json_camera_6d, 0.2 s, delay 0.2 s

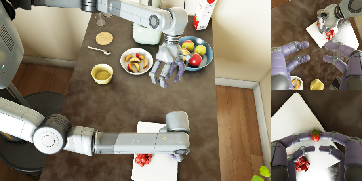R 151 262 1079, 1 55 84, 75 55 -37, 23, tips 22 -24 155, 22 19 155, -22 16 155, -22 -15 155. L 129 -27 1006, -5 89 46, -66 32 -68, 40, tips 22 30 156, 22 -29 156, -22 -29 156, -22 29 156. Camera 1068, 2 -52 -86
{"right": {"position": [0.151, 0.262, 1.079], "rotation": [0.666, -0.629, 0.401, 0.746, 0.552, -0.373], "gripper": 0.023, "thumb": [0.022, -0.024, 0.155], "index": [0.022, 0.019, 0.155], "middle": [-0.022, 0.016, 0.155], "ring": [-0.022, -0.015, 0.155]}, "left": {"position": [0.129, -0.027, 1.006], "rotation": [0.747, 0.338, -0.573, -0.663, 0.320, -0.677], "gripper": 0.040, "thumb": [0.022, 0.030, 0.156], "index": [0.022, -0.029, 0.156], "middle": [-0.022, -0.029, 0.156], "ring": [-0.022, 0.029, 0.156]}}

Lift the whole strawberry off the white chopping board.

{"right": {"position": [0.151, 0.262, 1.079], "rotation": [0.666, -0.629, 0.401, 0.746, 0.552, -0.373], "gripper": 0.004, "thumb": [0.022, -0.012, 0.151], "index": [0.022, 0.003, 0.149], "middle": [-0.022, 0.002, 0.148], "ring": [-0.022, -0.002, 0.148]}, "left": {"position": [0.129, -0.027, 1.006], "rotation": [0.747, 0.338, -0.573, -0.663, 0.320, -0.676], "gripper": 0.040, "thumb": [0.022, 0.030, 0.156], "index": [0.022, -0.030, 0.155], "middle": [-0.022, -0.029, 0.156], "ring": [-0.022, 0.029, 0.156]}}
